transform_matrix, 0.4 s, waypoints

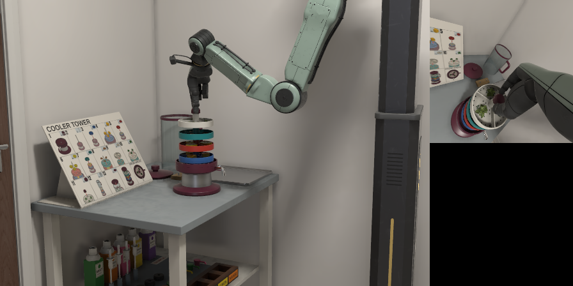R 585 -120 302, 0 0 -100, 43 -90 0, 17, tips 19 31 149, 20 79 150, 8 54 76, -13 51 67. Camera -238 1842 548, 35 -92 -17, -93 -36 -1
matrix: 0.903 0.429 -0.002 0.585 0.429 -0.903 0.000 -0.120 -0.002 -0.001 -1.000 0.302; gripper: 0.017; thumb: 0.019 0.031 0.149; index: 0.020 0.079 0.150; middle: 0.008 0.054 0.076; ring: -0.013 0.051 0.067

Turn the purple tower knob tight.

matrix: 0.467 0.884 0.002 0.585 0.884 -0.467 0.000 -0.120 0.001 0.002 -1.000 0.302; gripper: 0.021; thumb: 0.019 0.028 0.149; index: 0.020 0.083 0.150; middle: 0.008 0.053 0.076; ring: -0.013 0.051 0.068
